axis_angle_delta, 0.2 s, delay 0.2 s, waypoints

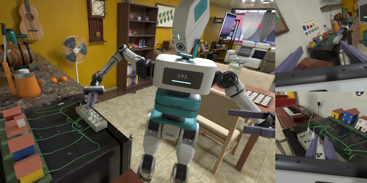R 266 -503 94, 89 31 -35, 30 -95 -7, 21. L 422 213 291, 7 -100 -7, -99 -6 -15, 128. Base. Camera 963 -28 590, -88 -23 -42, -28 96 7

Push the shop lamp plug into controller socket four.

right position: -0.1 -3.2 4.0; rotation: -0.02 0.99 -0.12 17.1
left position: 0.1 0.1 -0.1
base: 0.0 0.0 0.0
